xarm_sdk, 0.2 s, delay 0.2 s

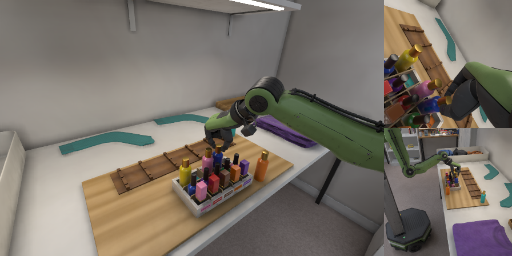R 502 -275 124, 3 -28 -96, 100 4 2, 7, tips 15 31 124, 16 60 125, 7 45 63, -10 43 55. Base. Camera 306 155 418, 51 -74 -45, -81 -58 3
arm.set_servo_cartesian([502.2, -274.8, 123.7, 179.0, 16.1, 92.2])
arm.set_gripper_position(58)
arm.move_thumb(15.4, 30.8, 123.9)
arm.move_index(15.8, 59.9, 125.5)
arm.move_middle(6.9, 44.8, 63.0)
arm.move_ring(-10.2, 43.3, 55.3)
base.move(0.0, 0.0, 0.0)

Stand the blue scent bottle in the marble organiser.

arm.set_servo_cartesian([502.3, -274.9, 123.3, 179.1, 16.0, 92.2])
arm.set_gripper_position(82)
arm.move_thumb(15.6, 28.0, 123.9)
arm.move_index(15.7, 62.0, 125.7)
arm.move_ring(-10.2, 42.5, 55.8)
